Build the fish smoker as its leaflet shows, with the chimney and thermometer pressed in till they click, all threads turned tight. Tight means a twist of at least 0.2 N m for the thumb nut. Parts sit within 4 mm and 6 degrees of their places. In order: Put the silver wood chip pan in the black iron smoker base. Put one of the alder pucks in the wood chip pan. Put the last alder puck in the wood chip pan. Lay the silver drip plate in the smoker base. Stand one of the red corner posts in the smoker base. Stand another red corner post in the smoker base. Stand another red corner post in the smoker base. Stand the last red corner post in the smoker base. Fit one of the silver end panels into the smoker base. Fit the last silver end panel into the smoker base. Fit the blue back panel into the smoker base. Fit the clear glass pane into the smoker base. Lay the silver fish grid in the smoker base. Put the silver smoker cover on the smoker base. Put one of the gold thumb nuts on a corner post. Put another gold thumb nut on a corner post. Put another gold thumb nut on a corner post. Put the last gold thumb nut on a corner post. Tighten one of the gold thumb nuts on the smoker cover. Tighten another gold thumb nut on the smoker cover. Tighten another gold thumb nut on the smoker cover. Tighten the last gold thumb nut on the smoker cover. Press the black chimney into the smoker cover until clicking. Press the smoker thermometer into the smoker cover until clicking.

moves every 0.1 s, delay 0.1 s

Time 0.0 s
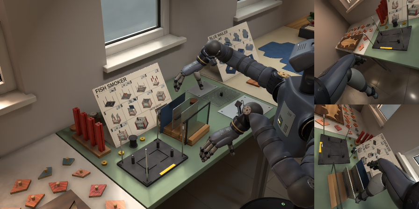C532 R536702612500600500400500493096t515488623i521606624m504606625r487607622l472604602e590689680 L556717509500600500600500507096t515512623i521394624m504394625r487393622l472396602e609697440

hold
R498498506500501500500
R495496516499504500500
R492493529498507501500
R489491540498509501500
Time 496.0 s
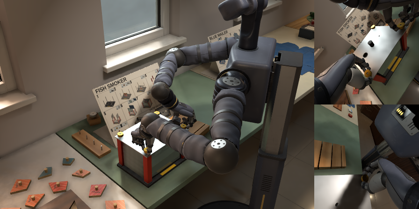C532 R526718558500600500599500517018t513530624i524563626m506564625r490540565l479539559e520669624 L488718519500600500529500404019t516471624i524437625m507436625r490460565l479461559e542656434

R500500501500547500500t504516496i498490497m500494498r500500497l501500497 L500500500500548500500i499508498r500500497
R500500501500551500500r500500497e512505548 L499500501500552500500t500488496m500507497r500500497l501499498
R500500502499554500500l500500498 L499499501500554500500l501500498
R500500501499555501500r500500497l500500498 L500499501500554500500r500500497l500500498
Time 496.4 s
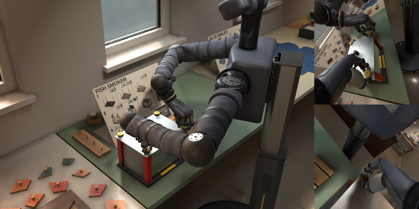C532 R526718559501600501585500447017t513531624i525562626m507563625r490540561l479539555e523671641 L488718519500600500457500409018t516470624i524437625m506437625r490460562l479460556e527655439

R500500501499552501500t505515496l500500498e516492541 L500500501500552500500l500500498e457494528
R501500501499548500500 L500499501500548500500
R501500501499545500500i498489497r500501498l500501498 L500499501500545500500m500506498r500499497l500499498
R501500501500542500500e509497517 L500499501499543500500e472496526
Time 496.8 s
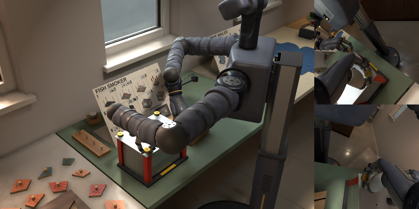C532 R526718559501600500525500403017t514531624i525563626m507563625r490540559l479539553e529668658 L488718519500600501407500463018t516470624i524438625m506437625r490460559l479460554e509653451

R501500501500541500500 L500499501499541501500
R502500501500542501500r499501498l500501499e504513502 L500499501500542501500r500499499l500499499
R502500500500543501500 L500499501500544500500
R501500500500546501500 L500499501499546501500e483494522
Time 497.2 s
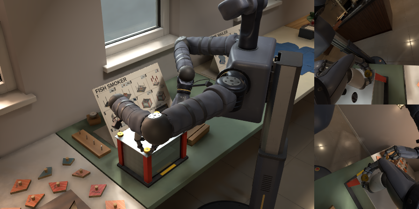C532 R526718559501600500463500407017t514531624i525563626m507563625r490541557l478541552e532669663 L488718519501600501403500526018t516470624i524438625m506437625r490459557l478459552e499652461

R501500500500550501500r500502499 L501499501500549501500r499499499l500499499
R501500499501550501500 L501499501500550501500e489490516
R501500499501546501500 L500499500500545501500e492486514
R501500499501538501500 L500499500500538501500
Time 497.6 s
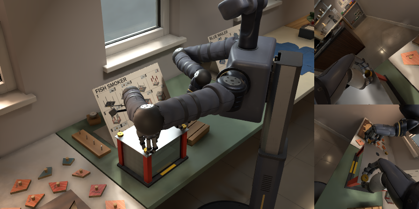C532 R526718559500600499411500455017t514530625i525562626m507563625r490543556l478541551e529680651 L488718519501600500444500583018t516470624i524438625m506437625r490458556l478458551e493649469

R501499499501522501500t505516495m499495498l500501500 L501499501500529501500
R500499500501508500500 L501499500500520501500e499492504
R500500500e498498497 L500499500500510500500
Rt506515496m500496498
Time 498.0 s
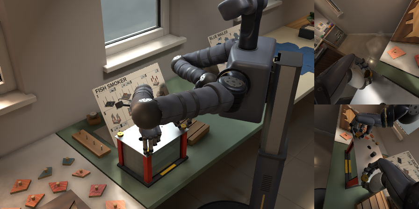C532 R526718559500600499402500482017t514530625i525562626m506562625r490543556l478542551e527685640 L488718519500600500480500598018t516470624i524438625m506437625r490458556l478458551e491646472

Rt505512497i498491497m500498499
hold
Rt504513496m500497499
Rt504512496m500498499
L501498500
Rt504512497
Lt499487497r500499500
Rt504514496
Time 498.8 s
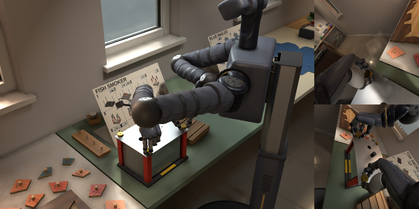C532 R526718559500600500402500481018t515530624i525562626m506562624r490543556l478542551e527684640 L488718519500600500480500598018t515470624i524438625m506437625r490457556l478458551e491645472

Rt504513497i498492498
Rt504511497 Lt499488497
R501499500500495500500t502505499i499497499m500499500 L501498500500495501500t500495499i499503499m500503499
R501499500500489500500t500499500i500500499m500501500 L501498500500489501500t500501500i500499500m500499500
R501500500500480500500t500498500i500501500m500502500 L501499501500480500500t500502500i500498500m500498500
R501500500500471500500t500497500i500502500m500503500 L501499501500471500500t500503500i500497500m500497500
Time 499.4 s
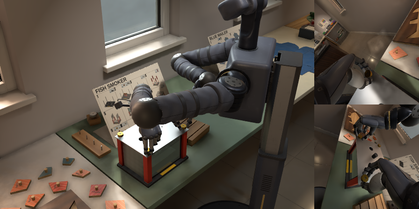C532 R526718559500600500405500470020t515528625i525564626m506563625r490543556l478542551e527683642 L488718519500600500469500595021t515472624i524437625m506435626r490457556l478458551e491645472

R500500501500461500500t500496500i500504500m500504500e509481539 L501499500500461500500t500504500i500496500m500497500e504502493
R500500501500453500500t500495500i500508499m500507500r500499502l500499501 L500500500500453500500t500504500i500493500m500495500r500501502l500501501
R500500501500452500500i500506500r500498506l501498505e509472533 L500500500500453500500r500500504l501503503
R500499501499455499500i499503500m500503501r500499504l500499503e505466523 L500500499500456500500i500497500r500501504l501502506
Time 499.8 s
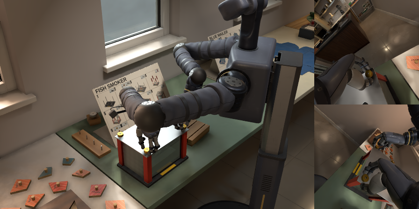C532 R527719559500600501440501420031t515524625i525569625m506569625r490543557l478542552e530676657 L488718520499600500420500559030t515476624i524431626m506431626r490458557l478458551e493647469

R499499501499458499500r500497504l501498505 L500500498501458500500r500502506l500501504
R499499500499460500500r500498504l500500503 L500500499501460500500t500501500r500502505l500500502
R499500500499461500500 L500500499500461500500r500500503l500500502e519504478
R499500500499460499500l500500502e495509489 L500500500500460500500r500500502
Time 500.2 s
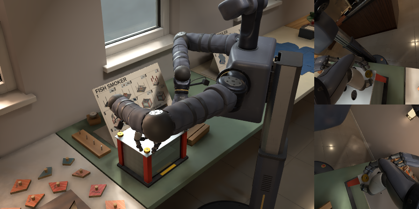C532 R527718559500600500498500400033t515523625i524571626m506571626r490539563l478540557e531663662 L488718519500600500400500501033t515477624i524429626m506429626r490460564l478460556e499649460

R499500500500456499500t500501500r500500502e493525480 L501500500500457500500r500500502
R500500500500452500500 L501500499501454500500l501500502
R500500499500449500500l501500501 L500500499501450500500
R500500499500447500500r500501501 L501500499500447501500
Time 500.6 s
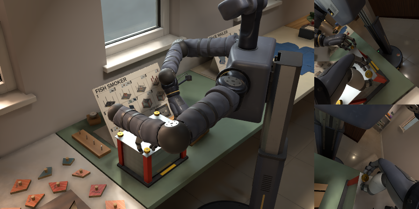C532 R526718559500600500561500420033t515523625i524571626m506571626r490539565l478540559e528669655 L488718519500600500422500438033t515477624i524429626m506429626r490460566l479460558e511651449

R500499499501445500500l501499501 L501500499500446501500l500501501
R501500500501445500500e486493451 L501500499500446501500
R501500500501448500500 L502500500500449500500
R500500501501451501500 L502499501500453500500e539510488
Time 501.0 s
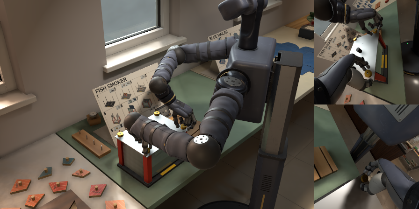C532 R526718558501600499599499489032t515523625i524571626m506571626r490540566l479539560e522670635 L488718519500600499491499400033t515477624i524429626m506429626r490460566l478461560e531656438

R499500501501455501500 L501499501500456501500
R499500501501460501500e497490469 L500499501500460501500
R500500501501467501500 L501500501500468501500
R500500500501476501500 L501500501501476501500
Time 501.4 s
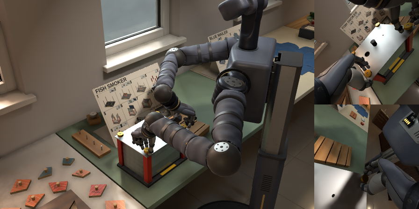C532 R526718558501600500586499551032t515523625i524571626m506571626r490540566l479539560e519667620 L488718519500600500551499414033t515477624i524429626m506429626r490460566l478461560e544659434

R500501500501486501500 L500500501501485500500
hold
R499500501500499500500
hold
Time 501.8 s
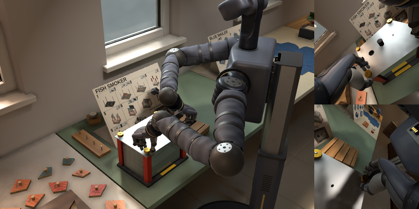C532 R526718559500600501576499565032t515523625i524571626m506571626r490540566l479539560e519665615 L488718519500600501566500425033t515477624i524429626m506429626r490460566l478461560e546659433

hold
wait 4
Rt500505500i500494500m500494500 L500501501t500495500i500506500m500506500
R501500499500501500500 L500501501499501500500
R501500499500502500500t500505500i500493500m500494500 L500501500t500495500i499506500m500506500
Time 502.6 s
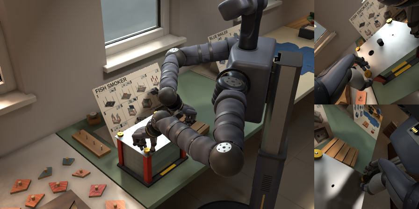C532 R526718559500600500576499565030t515524625i524570626m506570626r490540566l479539560e519665615 L488718519500600501566500425031t515476624i524430626m506430626r490460566l478461560e546659434

R500500500500503500500t500505500i500493500m500494500 L500500500500503500500t500496500i499506500m500506500
R500500501500507500500t500505500i500493500m500494500 L500500500501508500500t500496500i500506500m500506500
R500500500500514500500t500502499i500497499m500498499 L500500500500514500500t500499500i500501500m500502499
R500500500500523500500t501508497i499496498m500496497r500500498l500501498e500501514 L501500500500523500500t501494498i499503498m500503497r500500499l501500499
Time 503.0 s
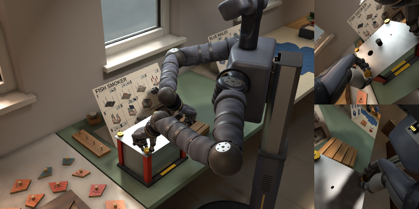C532 R526718559500600501580499560019t514529625i524562626m506564627r490540566l479539560e519666616 L488718519500600500561500421020t515472625i524437626m506437627r490460566l478461560e545658434

R499500500500531500500t502514495i498494497m500494496r500500497l500500497 L501500500500531500500t501489497i499505498m500506497r500500497l501500497e488501504
R500500500500538500500t503514496m500493497 L500500500500538500500t501486496i499507498m500508497
R500499501499543500500i499493498m500492497r500500497l501500497 L500500500500543500500i499507498r500500497l501500497
R500499501499547500500r500500497 L500500500500548500500r500500497l501499497
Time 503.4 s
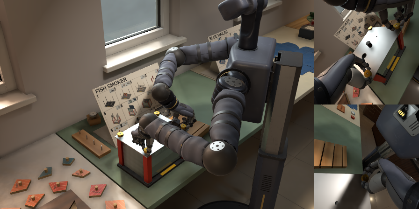C532 R526719558500600501598499520018t515531624i524563626m506564625r490540564l479539557e520668625 L488719519500600500522500402018t516470624i524437625m506437625r490460564l479461557e540658435

R500500501500551500500l501501498e510505547 L500499501500552500500
R500499501500554500500r500500497l500500498 L500499501500554500500r500500497l500500498
R500499501500554501500 L500499500500554500500r500500497l500500498
R501499501499553501500r500501497l500500498e516496544 L500499501500553500500e454489529
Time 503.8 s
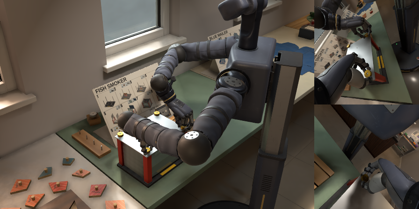C532 R526718559501600501585500447017t515531624i525563626m506564625r490540560l479540555e524671643 L488719519500600500449500414018t516470624i524437625m506437625r490460560l479460554e522654442

R501499501499551501500 L500499501500551500500
R501499501499548500500 L500499500500548500500t499487496m500506497r500499498l500499499
R501499501499544500500i498492498r499501498l500501499e511493521 L501499501499545500500e472493528
R501499500500542501500e511516513 L501499501499543500500t498491497i499505498m500504498l500499499
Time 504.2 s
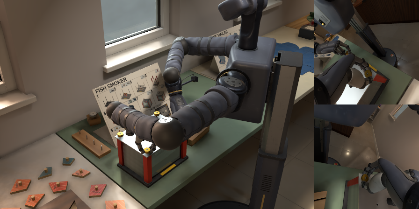C532 R526719559501600500525500403017t515531624i525562626m506564625r490541558l479540553e530668659 L488719519500600501403500474018t516470624i524437625m506438625r490460558l479460553e505650454

R502500500500544501500e514546502 L500499501500544500500t498490497r499499499l500499499
R501499500500548500500i498493497r500502499l500501499e513556491 L501499501500547500500t498488496i499506498m500506498
R501499500500551500500 L501499501500550501500i499507498r500499499l500499499
R501499500500553501500 L501499501500552501500r500498499e487494520
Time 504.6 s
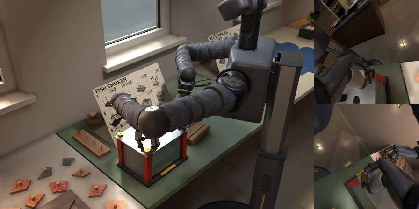C532 R526719559501600500459500409017t515531624i524562626m506564625r490542556l478541552e535682661 L488719519501600500409500540018t516470624i524437625m506437625r490459557l478459551e496648465

R501499500501549501500 L501499501500548501500
R500499500501542501500e494523456 L501499501500542501500
R500499500501533501500 L501499501500533500500
R501499500501525501500e502520467 L501499501500524500500
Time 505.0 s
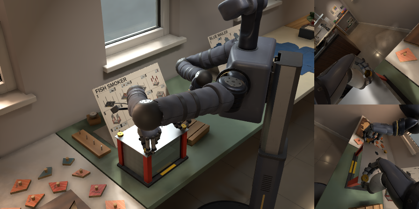C532 R526719559500600499409500458018t515530624i524562625m506563625r490543556l478541551e534694646 L488719519500600500457500590018t516470624i524437625m506437626r490457556l478458551e491646472

R501499500501515500500 L501499501500514501500
R501499500501506500500 L501499501500506501500
hold
Lt498493498i499505499m500505498
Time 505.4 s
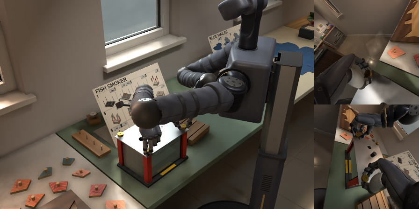C532 R527719559500600499402500482018t515530624i524562625m506563625r490543556l478541551e534699637 L488719519500600500480500598018t516470624i524437625m506437626r490457556l478458551e491646473

Lt498492498
Lt498490497i498506498m500506497
Lt498488497i498507498m500507497
R501498501
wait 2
R501498500500493500500t501508498i499495499m500495498e497492508 L501499501500493500500t499492498i499505499m500505499
